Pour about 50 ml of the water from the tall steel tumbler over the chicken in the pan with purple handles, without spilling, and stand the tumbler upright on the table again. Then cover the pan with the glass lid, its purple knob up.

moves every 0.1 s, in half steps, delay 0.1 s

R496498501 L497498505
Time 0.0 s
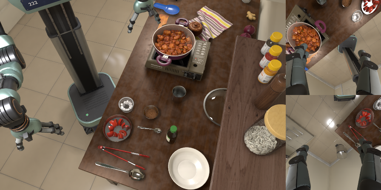C560 R398692318500600500590500543126t500425646i512574647m488574647e365660386 L495684453500600500410500457126t500575645i512426647m488426647e516626530

L497498503
L497502497497502503500e500506500
L494506487491504506500
L491512475486506510500
L490516463480508512500
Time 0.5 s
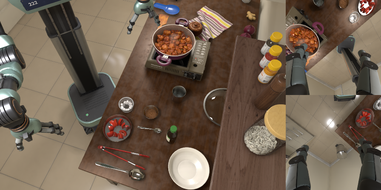C560 R398692318500600500590500543126t500425646i512574647m488574647e365660386 L494685450496600496409495458126t500575645i512426647m488426647e516627530

L491520451473508516500
L490520441467510517500
L492522434463510516500
L497522428459508515500
L504522424454506513500
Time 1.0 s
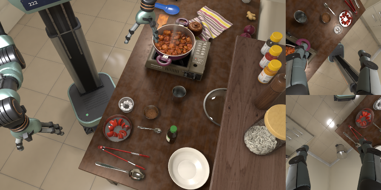C560 R398692318500600500590500543126t500425646i512574647m488574647e365660386 L492692431478592466409469473126t500575645i512426647m488426647e514641530

L510524423449504510500
L519524424446502507500
L529526430446496500500
L539530438446490494500
L546534450449486489500
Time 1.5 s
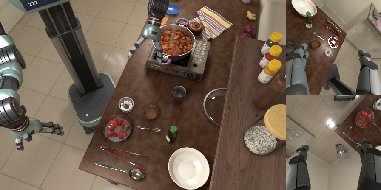C560 R398692318500600500590500543126t500425646i512574647m488574647e365660386 L499699410476565428410457491126t500575645i512426647m488426647e505661532

L553540465452482484500
L559546480457476479500
L559552496464472475500
L557558511472470472500
L552562525478468471500
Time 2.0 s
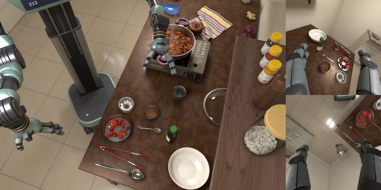C560 R398692318500600500590500543126t500425646i512574647m488574647e365660386 L514710405500538408406469487126t500575645i512426647m488426647e493675535

L547564535483466469500
L537564544492466471500
L530562548496468472500
L522558550499472475500
L514554550504474478500
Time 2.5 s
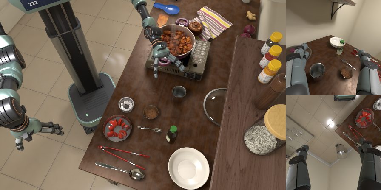C560 R398692318500600500590500543126t500425646i512574647m488574647e365660386 L526727415536523410408492462126t500575645i512426647m488426647e476686537

R499498502 L509546547505478480500
L505538540506482484500
L500528531505486488500
L500518523504490493500
L499508513501494496500
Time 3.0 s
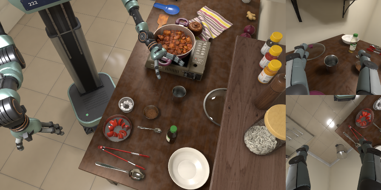C560 R398692318500600500590500543126t500425646i512574647m488574647e365660386 L528738426554520418416507447126t500575645i512426647m488426647e465691538

hold
hold
hold
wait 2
L497494503
hold
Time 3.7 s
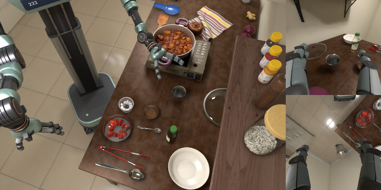C560 R398692318500600500590500543126t500425646i512574647m488574647e365660386 L529738427555520419417508445126t500575645i512426647m488426647e464691538

hold
hold
L498500494500498500500t500494500i500506500m500506500
L500502484498494499500t500488500i500512500m500512500
L497504468494486500500t500488500i500512500m500512500
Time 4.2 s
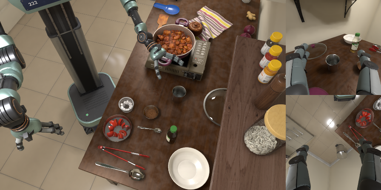C560 R398692318500600500590500543126t500425646i512574647m488574647e365660386 L529738426556520420417508444125t500572646i512430647m488430647e463691538

L496506455492478502500t500494500i500499500m500499500
L497514451493472504500t500493502i500505501m500505501
L499526452496468507500t500503500i500503500m500503500
L504542462499468513500t500500499i500503499m500503499
L509556473502470516500t500499498i500502499m500502499
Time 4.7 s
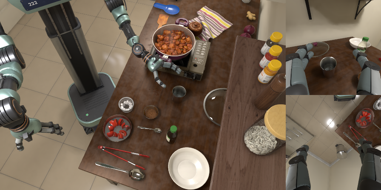C560 R398692318500600500590500543126t500425646i512574647m488574647e365660386 L529743414573518434433502426105t500562647i512440647m488440647e453700520

L514570484507472519500t500487501i500508501m500508501
L519578493510474520500t500499500i500501500m500501500
L522584498510474520500t500492501i500508501m500508501
L525586501512476520500t500502499i500502499m500502499
L526574503511482516500t500499499i500503499m500503499
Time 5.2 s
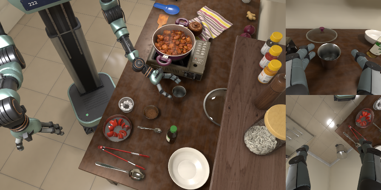C560 R398692318500600500590500543126t500425646i512574647m488574647e365660386 L534764411582535456454498411093t500555646i512445647m488445647e452703499

L526560503509488512500t500500499i500501499m500501499
L523542500506494507500t500497500i500502500m500502500
L520528497503498503500t500489501i500509501m500509501
L514516496t500499500i500500501m500500501
L508506498i500498500m500498500
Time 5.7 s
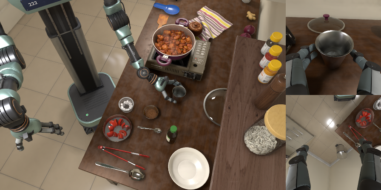C560 R398692318500600500590500543126t500425646i512574647m488574647e365660386 L541778411583544465460500408082t500550646i512451647m488451647e460699482

hold
hold
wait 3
L501496502
hold
hold
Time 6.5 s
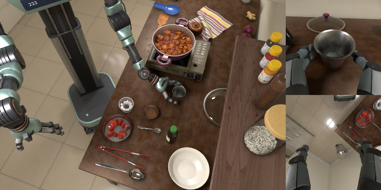C560 R398692318500600500590500543126t500425646i512574647m488574647e365660386 L542779410583544465460500408089t500554646i512447647m488447647e461697479

hold
Lt500491500i500508500m500508500
Lt500487500i500511500m500511500
Li500511500m500511500
Li500512500m500512500
Lt500497500i500512500m500512500
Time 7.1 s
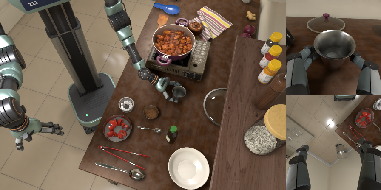C560 R398692318500600500590500543126t500425646i512574647m488574647e365660386 L542778410583544465460500408068t500543646i512457647m488457647e462697479

Lt500510500i500511500m500511500
Lt500497500i500504499m500504499
Lt500479496i500511497m500511497
Lt500464492i500521494m500521494
Li500524494m500524494
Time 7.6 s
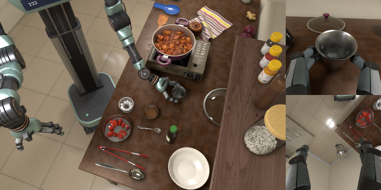C560 R398692318500600500590500543126t500425646i512574647m488574647e365660386 L542779410582544465460500408060t500543645i512465646m488465646e462697479

Lt500464490i500532491m500532491
hold
L499490502
L499478502
L499466504499492498500
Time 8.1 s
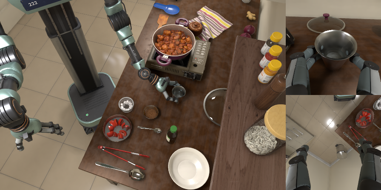C560 R398692318500600500590500543126t500425646i512574647m488574647e365660386 L542778410582544465461500408059t500542645i512466646m488466646e461698480

L500460508499482498500
L501460510500474500500
L501466512500470500500
L500472508500474500500
L500482506500482500500
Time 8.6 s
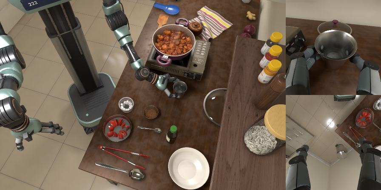C560 R398692318500600500590500543126t500425646i512574647m488574647e365660386 L543769413588544482480500402059t500542645i512466646m488466646e458699482

L500490506500490500500
hold
hold
hold
hold
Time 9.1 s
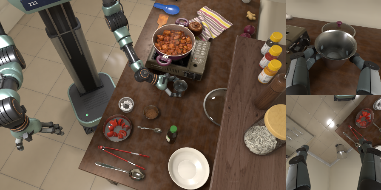C560 R398692318500600500590500543126t500425646i512574647m488574647e365660386 L543768414589544487486500401059t500542645i512466646m488466646e458699480

L501494504498496499500
L506488509498490499500
L513478517497482497500
L518470528497474497500
L520462536496468495500
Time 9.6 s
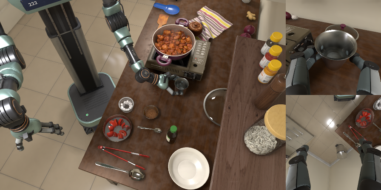C560 R398692318500600500590500543126t500425646i512574647m488574647e365660386 L545765416590542495496499400059t500542645i512466646m488466646e458698479

L521456540496466495500
L522452544495464495500
L523450546495462495500
L521448546493464496500
L521446548491464496500
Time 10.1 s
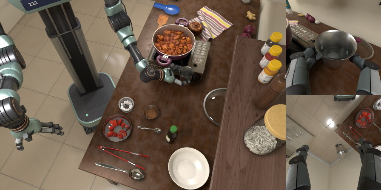C560 R398692318500600500590500543126t500425646i512574647m488574647e365660386 L552753428589539524528494404059t500542645i512466646m488466646e462696477

L519444553487466499500
L516442552485466498500
L511442557485468498500
L508440560481468499500
L500444562477470500500
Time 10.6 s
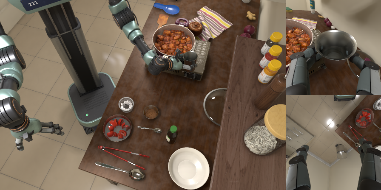C560 R398692318500600500590500543126t500425646i512574647m488574647e365660386 L556738442578543545556481419059t500542645i512466646m488466646e468696482

L495448564475472501500
L490456563473476501500
L488462561471478502500
L483474559469480502500
L479484553469482500500
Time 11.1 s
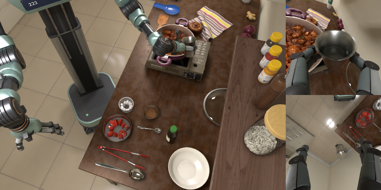C560 R398692318500600500590500543126t500425646i512574647m488574647e365660386 L554727459566557549573465442059t500542645i512466646m488466646e476695499

L476496550469482500500
L475506546469480502500
L474514540469480502500
L473520536470480504500
L474522532470480504500
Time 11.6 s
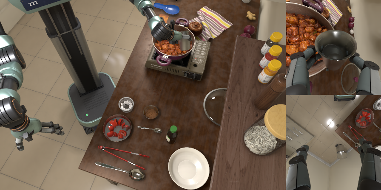C560 R398692318500600500590500543126t500425646i512574647m488574647e365660386 L548730471557571541582453468059t500542645i512466646m488466646e484688520

L474522528470480504500
L476524525468480503500t500462489i500529492m500529492
L479522520467482501500
L483516515470488498500
L491508511476494494500
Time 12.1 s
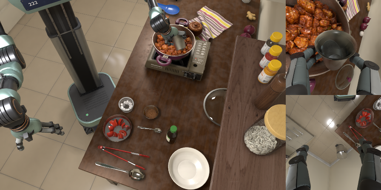C560 R398692318500600500590500543126t500425646i512574647m488574647e365660386 L542737478550583526586449498059t500542645i512466646m488466646e492673538

L495504505481498493500
L496500501486500494500
L496498501488500495500
L496498501491500496500
L497498503493502498500
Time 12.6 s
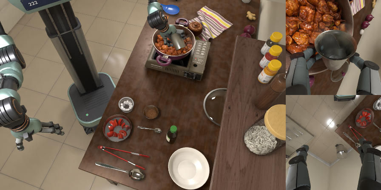C560 R398692318500600500590500543126t500425646i512574647m488574647e365660386 L542738478554583516583445506059t500542645i512466646m488466646e495666543

L497498503493502498500
L495498504493500498500
L497498503495500495500
L497498503493500496500
L497500503493500498500
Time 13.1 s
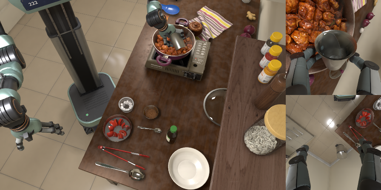C560 R398692318500600500590500543126t500425646i512574647m488574647e365660386 L541739478556582509582443509059t500542645i512466646m488466646e497660546

L497500503493500498500
L497498503493500496500
L495498504493500496500
L497498503495500497500
L497498503495500497500
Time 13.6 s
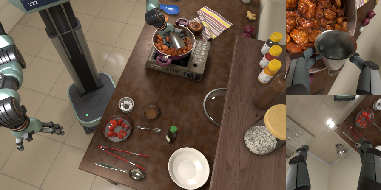C560 R398692318500600500590500543126t500425646i512574647m488574647e365660386 L541740478558581505580442512059t500542645i512466646m488466646e498657547

L497498503493500496500
L497498503493500496500
L497498505493500498500
L497498503493500498500
L497498503495500497500
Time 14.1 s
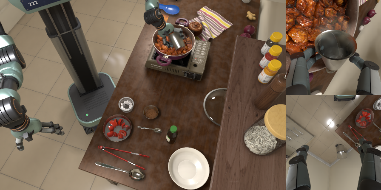C560 R398692318500600500590500543126t500425646i512574647m488574647e365660386 L541740479560580499579441516059t500542645i512466646m488466646e499653548

hold
hold
hold
hold
hold
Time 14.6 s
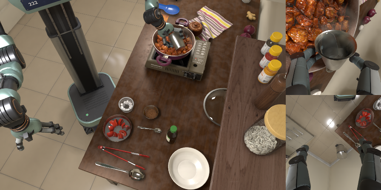C560 R398692318500600500590500543126t500425646i512574647m488574647e365660386 L541740479561579499578440517059t500542645i512466646m488466646e499653548

hold
L498494501504498501500
L498494501509498504500
L499490498516500506500
L501488496524502510500
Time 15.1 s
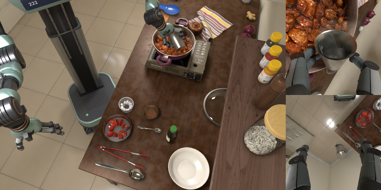C560 R398692318500600500590500543126t500425646i512574647m488574647e365660386 L541740479559581503580441514059t500542645i512466646m488466646e498655548

L500486494528500513500
L500486494533498514500
L500484494535502513500
L501482489534508509500
L508474485532514504500
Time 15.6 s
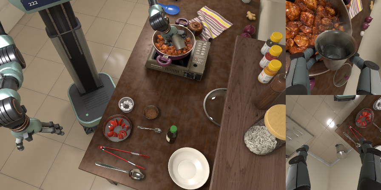C560 R398692318500600500590500543126t500425646i512574647m488574647e365660386 L542737477550583526586449497059t500542645i512466646m488466646e493671539

L511470480531518498500
L514470475531520494500
L515472471531520494500
L516472467532522495500
L515474463532522495500
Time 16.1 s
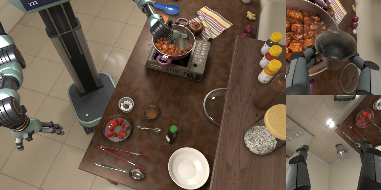C560 R398692318500600500590500543126t500425646i512574647m488574647e365660386 L547729470558570541581453465059t500542645i512466646m488466646e483689520

L514480459532520495500
L513488455532518497500
L512498447532518497500
L511510443531518498500
L508524440531520498500
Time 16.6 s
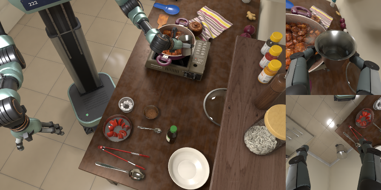C560 R398692318500600500590500543126t500425646i512574647m488574647e365660386 L551727458566557549573465442059t500542645i512466646m488466646e476696502

L507536434529522498500
L504544432527526499500
L501550434525528499500
L498552438523530500500
L495550443519532501500
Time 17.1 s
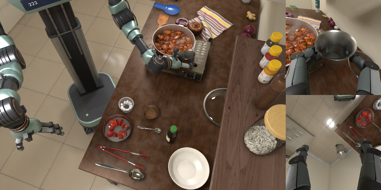C560 R398692318500600500590500543126t500425646i512574647m488574647e365660386 L553739440577544546557483420059t500542645i512466646m488466646e468696482

L492552448515534502500
L489550453511536501500
L486546458509536502500
L484544463507536502500
L482542465504538501500
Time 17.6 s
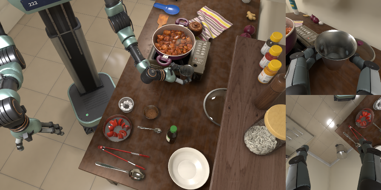C560 R398692318500600500590500543126t500425646i512574647m488574647e365660386 L551753425588540524529495404059t500542645i512466646m488466646e463695474

L484538471504536501500
L484534473502536501500
L482534474501538502500
L482532478501538502500
L483530482502538501500
